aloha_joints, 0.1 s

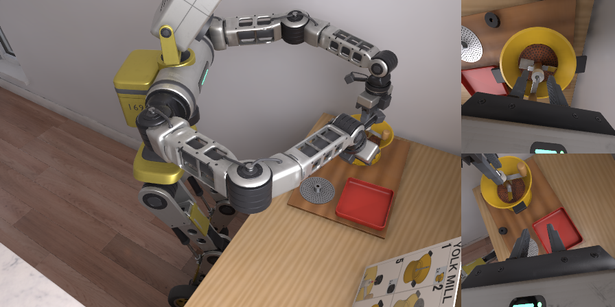R joints 96 39 -99 91 -84 52 -3, 552 -89 182, 32 44 -84, 81 -59 0, 36. L joints 96 9 -107 45 106 -83 -5, 594 108 146, 0 0 -100, 63 78 0, 38. Torso joints 424. Base. Camera 369 -867 955, -16 69 -71, 98 17 -6
[1.677, 0.164, -1.868, 0.786, 1.848, -1.449, -0.091, 0.35, 1.679, 0.679, -1.726, 1.593, -1.458, 0.908, -0.053, 0.32, 0.424, 0.000, 0.000, 0.000]

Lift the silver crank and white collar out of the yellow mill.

[1.625, 0.161, -1.869, 0.781, 1.821, -1.405, -0.091, 0.35, 1.679, 0.679, -1.726, 1.593, -1.458, 0.908, -0.052, 0.32, 0.424, 0.000, 0.000, 0.000]
